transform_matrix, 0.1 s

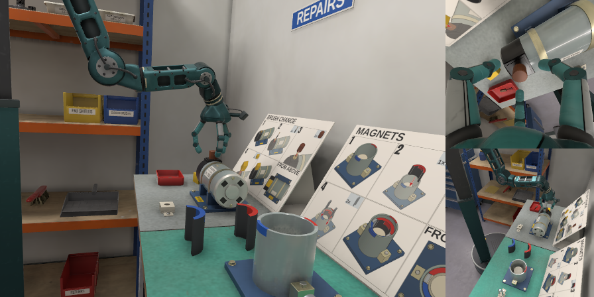R 442 -268 141, -1 0 -100, -98 20 0, 75, tips 0 -47 152, 39 23 152, -40 23 152. Base. Camera -402 -761 296, 87 47 -15, 49 -87 7
matrix: -0.203 -0.979 -0.005 0.442 -0.979 0.203 -0.001 -0.268 0.002 0.005 -1.000 0.141; gripper: 0.075; thumb: 0.000 -0.047 0.152; index: 0.039 0.023 0.152; middle: -0.040 0.023 0.152
base: 0.000 0.000 0.000

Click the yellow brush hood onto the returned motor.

matrix: -0.203 -0.979 -0.005 0.443 -0.979 0.203 -0.001 -0.268 0.002 0.004 -1.000 0.146; gripper: 0.076; index: 0.040 0.023 0.152; middle: -0.039 0.023 0.152
